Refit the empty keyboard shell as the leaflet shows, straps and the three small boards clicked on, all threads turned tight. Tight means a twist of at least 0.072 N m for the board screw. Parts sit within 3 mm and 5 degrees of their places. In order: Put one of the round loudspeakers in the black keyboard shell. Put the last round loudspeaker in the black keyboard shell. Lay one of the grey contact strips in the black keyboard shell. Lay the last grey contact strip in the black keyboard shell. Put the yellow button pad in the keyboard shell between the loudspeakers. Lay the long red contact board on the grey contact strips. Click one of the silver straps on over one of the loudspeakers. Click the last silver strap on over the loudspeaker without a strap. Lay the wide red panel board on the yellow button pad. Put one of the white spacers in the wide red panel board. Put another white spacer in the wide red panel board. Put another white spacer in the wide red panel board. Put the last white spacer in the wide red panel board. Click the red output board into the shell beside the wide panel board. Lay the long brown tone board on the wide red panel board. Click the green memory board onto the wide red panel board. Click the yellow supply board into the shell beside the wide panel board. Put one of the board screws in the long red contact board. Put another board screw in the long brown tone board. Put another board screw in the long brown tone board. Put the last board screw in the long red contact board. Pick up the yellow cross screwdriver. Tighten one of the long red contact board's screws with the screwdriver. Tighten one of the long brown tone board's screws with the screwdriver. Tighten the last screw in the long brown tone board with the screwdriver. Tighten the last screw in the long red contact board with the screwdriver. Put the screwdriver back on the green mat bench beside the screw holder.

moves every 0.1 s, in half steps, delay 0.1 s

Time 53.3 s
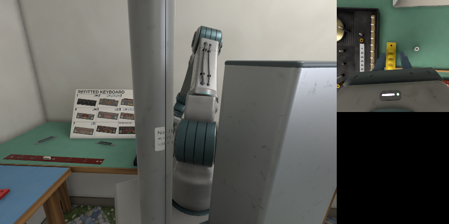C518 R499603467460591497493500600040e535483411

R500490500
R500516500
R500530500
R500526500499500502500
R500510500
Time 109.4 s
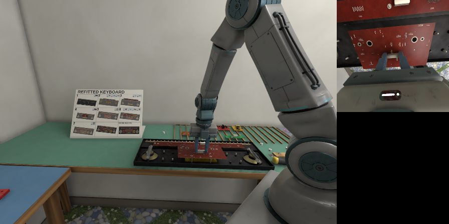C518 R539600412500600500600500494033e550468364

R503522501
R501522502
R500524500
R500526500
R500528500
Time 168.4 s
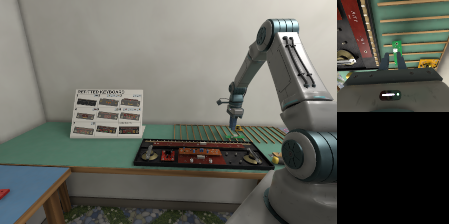C518 R597597466500600500501500600021e590483397

R532542521
R509528508
hold
hold
hold
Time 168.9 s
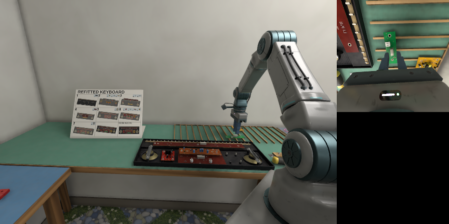C518 R601603469500600500500500600021e593487401

hold
R497512497
R496524495e492508509
R497532497
R499530498
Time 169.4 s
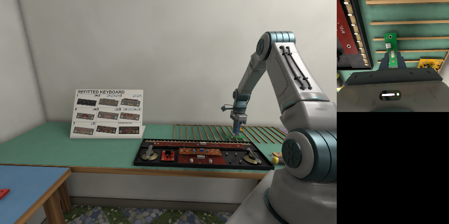C518 R601607469500600500500500600021e592489403

R499520498
hold
hold
R500500500500500500479
hold
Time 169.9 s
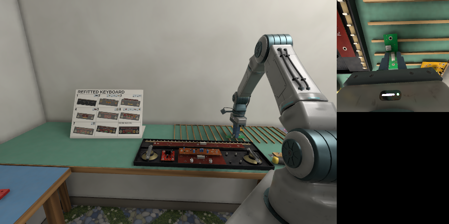C518 R601609468500600500500500600008e592490404

hold
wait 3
R500478500
R494454495
R478430476
R456424453
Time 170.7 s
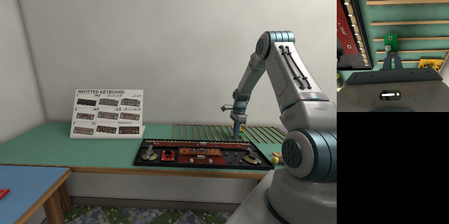C518 R599602467500600500500500600008e591485400

R434438431500502500500
R419464414
R410488407500504500500
R407496405
R407500403498502501500
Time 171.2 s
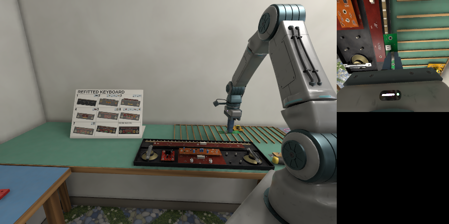C518 R579593447501600501502499600008e581471383

R407502403498502501500
R407502403498504501500
R409502403
R409502405
R410506407500502500500
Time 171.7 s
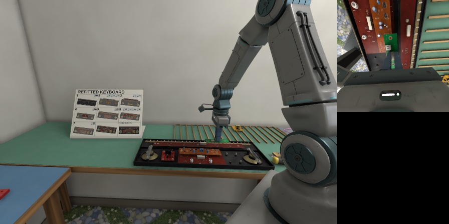C518 R556593422501600500504500600008e572464370

R414516412500504500500
R422528420
R445538444499502503500
R469540468
R488528487
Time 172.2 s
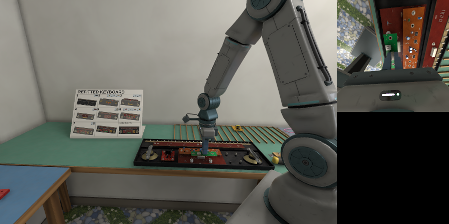C518 R540600406500600500506500600008e563464367

hold
hold
hold
hold
R499508503
R499516503499500503500
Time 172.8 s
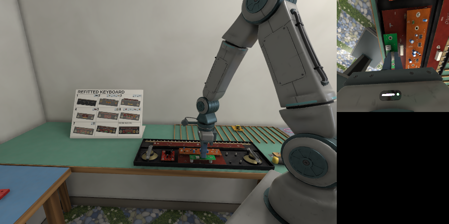C518 R539601405500600500506500600008e562465368

R499524503499500504500
R501524502
R500524500
R498532501
R498534501
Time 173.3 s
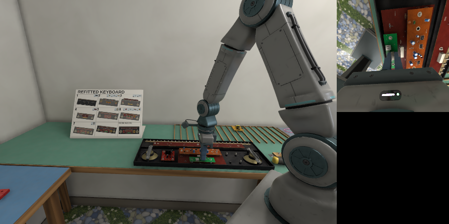C518 R539604405498600500506500600008e561467372

hold
hold
R501524502
R501514502
R501504502
R501498502
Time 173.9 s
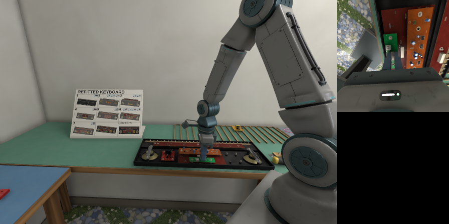C518 R539605405498600500506500600008e561467371

R501496502
hold
hold
hold
R499498503500500500510
R499498503500500500507
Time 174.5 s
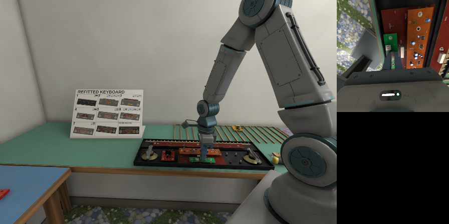C518 R539604405498600500506500600018e561467371

hold
hold
hold
hold
R502478499
R506456506
